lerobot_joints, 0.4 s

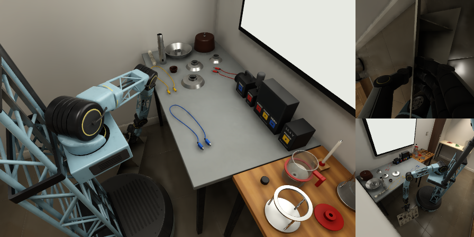R joints -37 104 20 74 39 15 32, 278 545 262, -41 31 -86, 69 -52 -51, 0, tips 0 -14 176, 30 7 178, 0 7 178, -30 7 178. Torso joints 452. Base. Camera 119 -599 1562, 33 61 -72, 84 -54 -6
{"j1.pos": -37.3, "j2.pos": 103.7, "j3.pos": 20.3, "j4.pos": 74.3, "j5.pos": 39.0, "j6.pos": 14.8, "j7.pos": 32.1, "grip.pos": 0, "thumb_x.pos": 0.0, "thumb_y.pos": -13.5, "thumb_z.pos": 175.8, "index_x.pos": 30.3, "index_y.pos": 7.3, "index_z.pos": 177.6, "middle_x.pos": 0.0, "middle_y.pos": 7.0, "middle_z.pos": 178.3, "ring_x.pos": -30.3, "ring_y.pos": 6.9, "ring_z.pos": 178.2, "t1.pos": 451.5, "forward.pos": 0.0, "left.pos": 0.0, "turn_left.pos": 0.0}

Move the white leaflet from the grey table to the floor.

{"j1.pos": -37.4, "j2.pos": 104.7, "j3.pos": 20.2, "j4.pos": 72.9, "j5.pos": 38.9, "j6.pos": 15.4, "j7.pos": 32.1, "grip.pos": 0, "thumb_x.pos": 0.0, "thumb_y.pos": 8.7, "thumb_z.pos": 164.1, "index_x.pos": 30.3, "index_y.pos": -4.9, "index_z.pos": 172.5, "middle_x.pos": 0.0, "middle_y.pos": -6.9, "middle_z.pos": 172.3, "ring_x.pos": -30.3, "ring_y.pos": -5.9, "ring_z.pos": 172.4, "t1.pos": 451.6, "forward.pos": 0.2, "left.pos": 0.0, "turn_left.pos": 0.0}
